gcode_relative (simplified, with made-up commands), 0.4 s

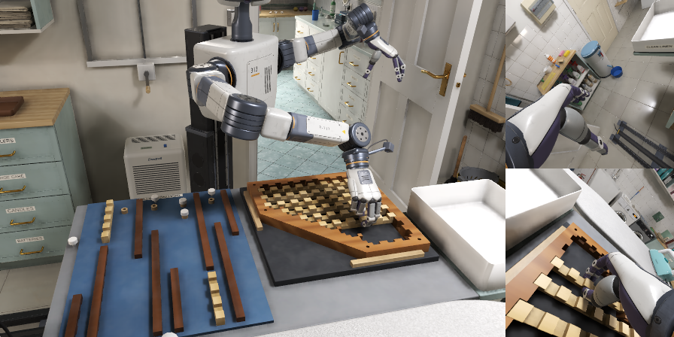R 632 -230 43, -1 -5 -100, 75 -66 3, 13, tips 15 33 124, 23 61 125, 6 61 125, -10 43 56, -22 42 51. L 451 300 279, 1 0 -100, -96 -30 0, 96, tips 15 12 123, 21 -106 124, 4 -106 125, -13 -107 122, -28 -104 102. Base. Camera 921 -1163 700, -51 72 -48, 81 58 1

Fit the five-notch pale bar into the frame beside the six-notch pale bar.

T1 G91 G1 X0.3 Y0.3 Z0.4 A0.0 B0.0 C0.0 S21.1
T1 M100 (thumb) -0.7 -19.8 5.6
T1 M100 (index) 1.6 12.2 3.1
T1 M100 (middle) 0.6 13.5 4.3
